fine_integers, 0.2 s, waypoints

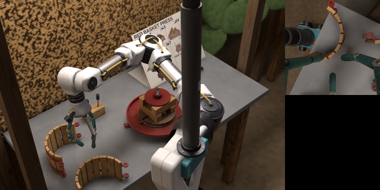R 427 21 205, -21 6 -98, 93 -29 -22, 45, tips 0 -29 199, 25 15 199, -25 15 199. Base. Camera -381 798 1422, 43 -61 -66, -82 -57 -1
42702,2070,20469,-23899,-17538,2026,4516,0,-2927,19919,2476,1454,19900,-2488,1483,19903,0,0,0

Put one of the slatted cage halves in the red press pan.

42681,2051,20490,-23893,-17510,1984,4536,0,-2932,19915,2491,1465,19899,-2441,1441,19895,653,1756,237
